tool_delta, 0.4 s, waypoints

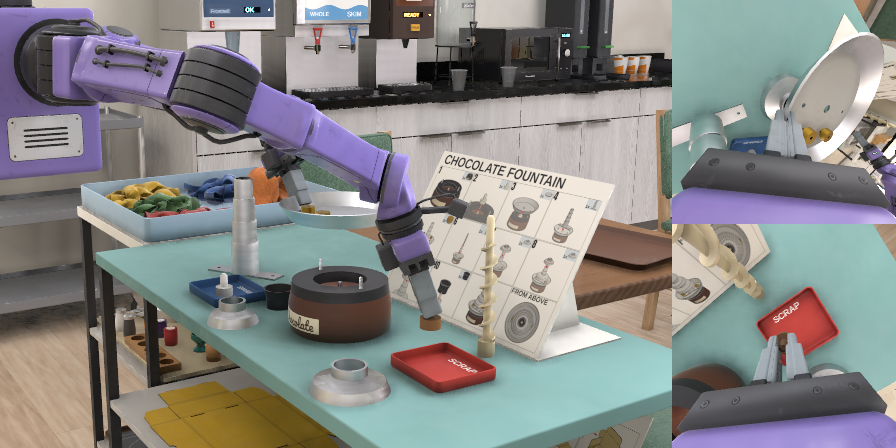R 140 437 1333, 34 94 4, 11 0 -99, 13. L -69 383 1849, 37 84 -39, 58 -54 -61, 3. Base. Camera 537, 0 23 97, 100 0 0

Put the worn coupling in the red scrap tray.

R504524527500501499494 L499501498498500500497 B500500500
